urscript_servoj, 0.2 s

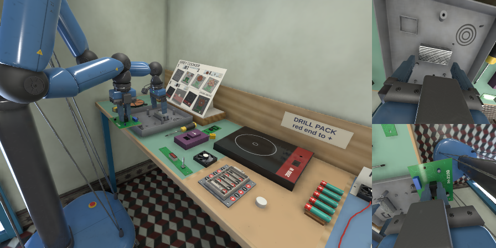R joints -25 -31 130 0 -100 115, 231 -144 972, 0 0 -100, -100 -1 0, 17. L joints -32 15 77 -4 -86 32, 489 -17 922, 12 1 -99, 1 -100 -1, 94. Torso joints 845. Base. Camera -45 -841 1295, 61 67 -43, 76 -65 7
servoj([-0.4367, -0.5324, 2.2732, 0.0038, -1.7401, 2.0007]) # right
rq_move(208) # right
servoj([-0.5509, 0.2600, 1.3507, -0.0718, -1.5093, 0.5574]) # left
rq_move(0) # left
set_torso([0.845])
set_base([0.000, 0.000, 0.0000])

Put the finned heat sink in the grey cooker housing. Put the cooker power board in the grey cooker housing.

servoj([-0.4393, -0.5319, 2.2744, 0.0032, -1.7419, 2.0032]) # right
rq_move(224) # right
servoj([-0.4954, 0.2572, 1.4835, -0.0161, -1.7227, 0.4991]) # left
set_base([0.000, 0.000, 0.0002])
